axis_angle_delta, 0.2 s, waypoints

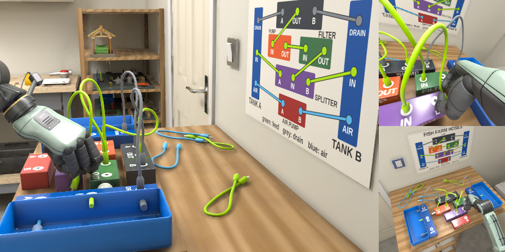R 640 6 59, 21 28 -94, 79 -62 0, 6, tips 22 39 128, 24 74 130, 8 52 89, -13 49 80. Base. Camera 682 -835 371, 22 94 -25, 97 -23 0

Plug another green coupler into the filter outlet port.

position: 0.0 0.0 0.0; gripper: 0.5; thumb: 0.0 0.1 0.0; index: 0.0 -0.2 0.0; middle: 0.0 0.0 0.0; ring: 0.0 0.0 -0.1
base: 0.0 0.0 0.0
